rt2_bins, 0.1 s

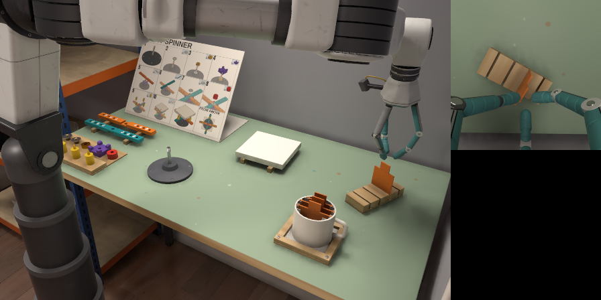R 610 -543 134, 7 -2 -100, 92 -39 7, 18, tips 0 -15 199, 13 8 200, -13 8 199. Base. Camera -327 -722 651, 70 51 -51, 59 -81 0

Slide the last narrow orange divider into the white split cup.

0 128 128 124 128 128 128 230 128 128 128 128 128 128 128 128 128 128 128 128
